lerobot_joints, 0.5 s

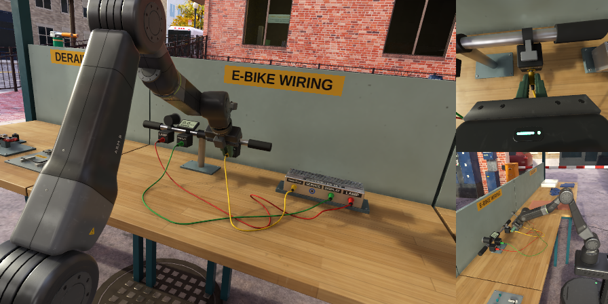R joints -6 38 74 -6 33 10, 740 -12 915, 60 0 -80, 0 -100 -1, 11. Torso joints 312. Base. Camera -145 -336 1208, 90 33 -30, 37 -93 9
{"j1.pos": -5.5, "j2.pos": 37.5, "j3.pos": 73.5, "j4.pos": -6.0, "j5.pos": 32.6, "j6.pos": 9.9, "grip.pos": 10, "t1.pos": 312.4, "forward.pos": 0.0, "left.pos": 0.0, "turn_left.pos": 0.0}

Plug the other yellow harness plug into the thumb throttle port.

{"j1.pos": -5.4, "j2.pos": 39.2, "j3.pos": 70.8, "j4.pos": -5.9, "j5.pos": 33.1, "j6.pos": 9.7, "grip.pos": 0, "t1.pos": 312.4, "forward.pos": -0.1, "left.pos": 0.0, "turn_left.pos": 0.0}
